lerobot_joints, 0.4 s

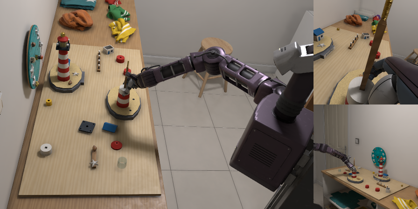R joints 88 22 -121 66 48 -54 139, 688 -156 127, 39 25 -88, 54 -84 0, 62, tips 12 2 105, 20 77 105, 5 77 106, -8 34 54, -18 33 49. Torso joints 715. Base. Camera 44 798 1032, 34 -69 -64, -81 -56 17
{"j1.pos": 88.1, "j2.pos": 22.2, "j3.pos": -120.7, "j4.pos": 66.3, "j5.pos": 48.2, "j6.pos": -54.0, "j7.pos": 138.8, "grip.pos": 77, "thumb_x.pos": 12.4, "thumb_y.pos": 2.0, "thumb_z.pos": 104.9, "index_x.pos": 20.1, "index_y.pos": 76.5, "index_z.pos": 105.5, "middle_x.pos": 5.3, "middle_y.pos": 76.7, "middle_z.pos": 105.8, "ring_x.pos": -8.1, "ring_y.pos": 34.5, "ring_z.pos": 53.8, "little_x.pos": -17.6, "little_y.pos": 32.7, "little_z.pos": 48.7, "t1.pos": 714.7, "forward.pos": 0.0, "left.pos": 0.0, "turn_left.pos": 0.0}

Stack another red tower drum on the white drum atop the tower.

{"j1.pos": 90.5, "j2.pos": 26.3, "j3.pos": -120.8, "j4.pos": 73.6, "j5.pos": 46.7, "j6.pos": -55.9, "j7.pos": 140.1, "grip.pos": 78, "thumb_x.pos": 12.2, "thumb_y.pos": 2.1, "thumb_z.pos": 105.0, "index_x.pos": 20.1, "index_y.pos": 77.2, "index_z.pos": 105.4, "middle_x.pos": 5.2, "middle_y.pos": 76.9, "middle_z.pos": 105.7, "ring_x.pos": -8.1, "ring_y.pos": 33.5, "ring_z.pos": 55.2, "little_x.pos": -17.6, "little_y.pos": 32.6, "little_z.pos": 49.5, "t1.pos": 714.7, "forward.pos": 0.1, "left.pos": 0.0, "turn_left.pos": 0.0}
